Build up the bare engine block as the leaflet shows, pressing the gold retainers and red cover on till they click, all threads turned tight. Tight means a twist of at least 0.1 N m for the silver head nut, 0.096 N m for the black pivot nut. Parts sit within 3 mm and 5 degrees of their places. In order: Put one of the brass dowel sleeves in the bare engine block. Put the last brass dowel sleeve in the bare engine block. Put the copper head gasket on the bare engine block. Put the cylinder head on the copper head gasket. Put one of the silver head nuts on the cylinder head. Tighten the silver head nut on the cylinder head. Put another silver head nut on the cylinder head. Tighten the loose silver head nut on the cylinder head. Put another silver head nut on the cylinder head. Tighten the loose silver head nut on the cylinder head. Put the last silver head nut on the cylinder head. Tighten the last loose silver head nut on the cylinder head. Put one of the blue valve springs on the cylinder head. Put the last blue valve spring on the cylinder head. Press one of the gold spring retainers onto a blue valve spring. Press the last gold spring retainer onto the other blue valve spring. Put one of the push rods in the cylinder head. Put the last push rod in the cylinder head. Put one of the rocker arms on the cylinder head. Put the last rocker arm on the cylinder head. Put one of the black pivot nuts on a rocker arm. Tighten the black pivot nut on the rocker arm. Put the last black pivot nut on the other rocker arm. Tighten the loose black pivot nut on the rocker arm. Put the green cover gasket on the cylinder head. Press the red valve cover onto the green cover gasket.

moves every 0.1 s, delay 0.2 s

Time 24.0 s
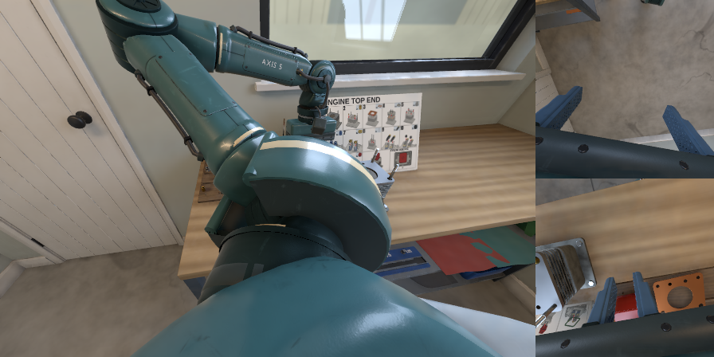C540 R522577350502599489402500482023e454504326 L386560239500600500479500402110e412511170 E423540

R451516509
R451517509500499501500
R451516509500499501500
R451516509500498501500
R451516509e488512478
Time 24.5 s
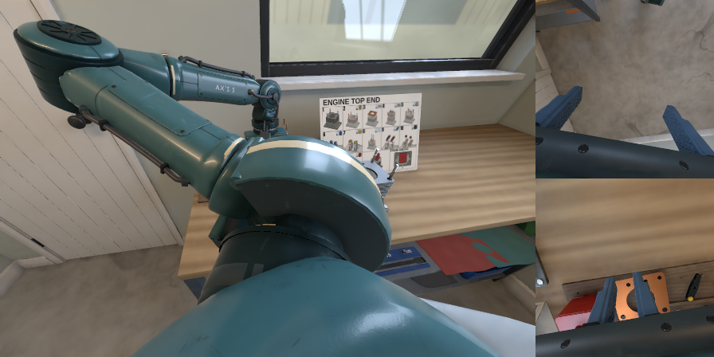C540 R495587355502599489402500479023e441513311 L386560239500600500479500402110e412511170 E423540

R450516509e490511479
R451516509501499500500e492512483
R451516509501498501500
R451517509500498501500
R451517509
